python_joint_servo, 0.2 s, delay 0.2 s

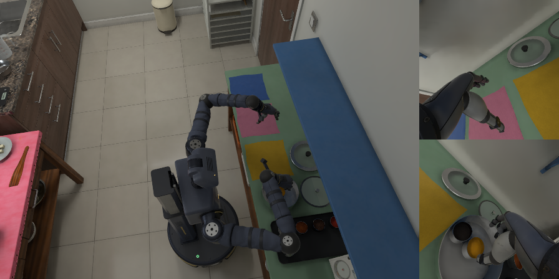R joints 106 29 -93 120 65 -91 91, 484 -52 897, 4 -6 -100, 100 0 4, 50, tips 15 3 125, 15 91 125, 6 43 74, -10 40 66, -21 39 60. L joints 85 69 -59 110 74 -86 38, 530 340 952, 0 0 -100, -100 0 0, 96, tips 15 12 123, 21 -106 124, 4 -106 125, -13 -107 122, -28 -104 102. Torso joints 518. Base. Camera 52 -527 2378, 7 50 -86, 97 -23 -6
right.servo_j([1.849, 0.498, -1.623, 2.098, 1.142, -1.590, 1.581])
right.gripper.move(0.050)
right.move_thumb(0.015, 0.003, 0.125)
right.move_index(0.015, 0.091, 0.125)
right.move_middle(0.006, 0.043, 0.074)
right.move_ring(-0.010, 0.040, 0.066)
right.move_little(-0.021, 0.039, 0.060)
left.servo_j([1.478, 1.209, -1.038, 1.921, 1.286, -1.496, 0.655])
left.gripper.move(0.096)
left.move_thumb(0.015, 0.012, 0.123)
left.move_index(0.021, -0.106, 0.124)
left.move_middle(0.004, -0.106, 0.125)
left.move_ring(-0.013, -0.107, 0.122)
left.move_little(-0.028, -0.104, 0.102)
torso.move(0.518)
base.move(0.000, 0.000, 0.000)

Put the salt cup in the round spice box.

right.servo_j([1.849, 0.770, -1.616, 2.265, 1.131, -1.426, 1.225])
right.move_thumb(0.015, 0.002, 0.125)
left.servo_j([1.479, 1.209, -1.038, 1.921, 1.286, -1.497, 0.655])
